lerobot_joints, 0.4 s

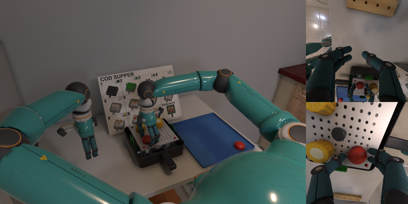R joints 116 39 -84 84 -77 84 63, 513 -14 96, 0 0 -100, -100 -10 0, 54, tips 0 -36 145, 12 35 146, -12 35 146. L joints 133 73 -107 98 -64 80 41, 501 238 164, 0 -1 -100, 100 -8 0, 24, tips 0 20 145, 12 -20 147, -12 -20 146. Torso joints 438. Base. Camera -96 362 712, 71 -47 -52, -55 -83 0
{"right_j1.pos": 115.8, "right_j2.pos": 38.7, "right_j3.pos": -84.2, "right_j4.pos": 83.6, "right_j5.pos": -77.4, "right_j6.pos": 84.3, "right_j7.pos": 63.0, "right_grip.pos": 43, "right_thumb_x.pos": 0.0, "right_thumb_y.pos": -36.0, "right_thumb_z.pos": 145.2, "right_index_x.pos": 11.5, "right_index_y.pos": 34.9, "right_index_z.pos": 146.1, "right_middle_x.pos": -11.5, "right_middle_y.pos": 34.7, "right_middle_z.pos": 146.1, "left_j1.pos": 132.5, "left_j2.pos": 72.5, "left_j3.pos": -106.9, "left_j4.pos": 98.3, "left_j5.pos": -64.1, "left_j6.pos": 79.9, "left_j7.pos": 41.1, "left_grip.pos": 19, "left_thumb_x.pos": 0.0, "left_thumb_y.pos": 20.5, "left_thumb_z.pos": 145.2, "left_index_x.pos": 11.5, "left_index_y.pos": -20.3, "left_index_z.pos": 146.8, "left_middle_x.pos": -11.5, "left_middle_y.pos": -20.0, "left_middle_z.pos": 146.4, "t1.pos": 438.3, "forward.pos": 0.0, "left.pos": 0.0, "turn_left.pos": 0.0}

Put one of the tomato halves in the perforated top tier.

{"right_j1.pos": 116.6, "right_j2.pos": 39.0, "right_j3.pos": -83.7, "right_j4.pos": 83.7, "right_j5.pos": -76.8, "right_j6.pos": 85.1, "right_j7.pos": 62.9, "right_grip.pos": 47, "right_thumb_x.pos": 0.0, "right_thumb_y.pos": -37.1, "right_thumb_z.pos": 145.2, "right_index_x.pos": 11.5, "right_index_y.pos": 39.6, "right_index_z.pos": 146.1, "right_middle_x.pos": -11.5, "right_middle_y.pos": 39.2, "right_middle_z.pos": 146.1, "left_j1.pos": 132.6, "left_j2.pos": 72.6, "left_j3.pos": -106.9, "left_j4.pos": 98.3, "left_j5.pos": -64.1, "left_j6.pos": 79.9, "left_j7.pos": 41.1, "left_grip.pos": 19, "left_thumb_x.pos": 0.0, "left_thumb_y.pos": 20.7, "left_thumb_z.pos": 145.3, "left_index_x.pos": 11.5, "left_index_y.pos": -20.0, "left_index_z.pos": 147.0, "left_middle_x.pos": -11.5, "left_middle_y.pos": -19.4, "left_middle_z.pos": 146.4, "t1.pos": 438.3, "forward.pos": 0.0, "left.pos": 0.0, "turn_left.pos": 0.0}
